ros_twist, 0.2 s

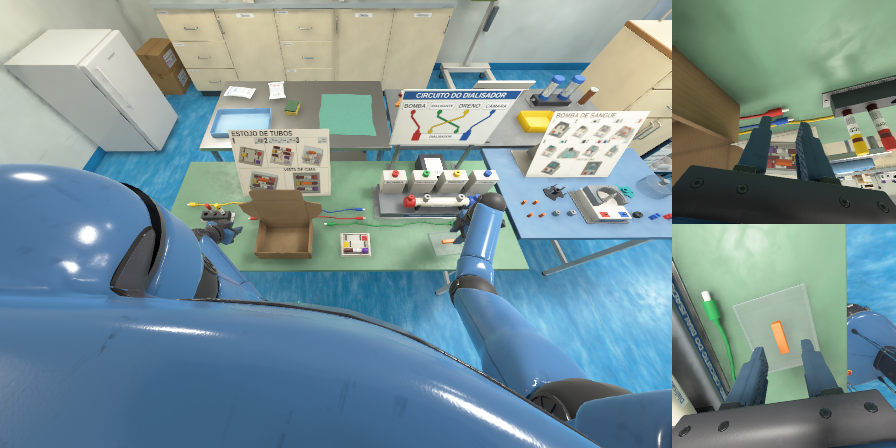R 598 -314 915, 0 0 -100, -95 -31 0, 40. L 365 536 912, 61 11 -79, 11 97 21, 30. Base. Camera 92 20 1714, 45 15 -88, 31 -95 0

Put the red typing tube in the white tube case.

right_twist: {linear: {x: 0.000, y: 0.000, z: 0.000}, angular: {x: 0.00, y: 0.00, z: 0.00}}
right_gripper: {position: 0.040}
left_twist: {linear: {x: -0.010, y: 0.191, z: -0.028}, angular: {x: -0.22, y: -0.54, z: 0.43}}
left_gripper: {position: 0.030}
cmd_vel: {linear: {x: 0.000, y: 0.000}, angular: {z: 0.00}}
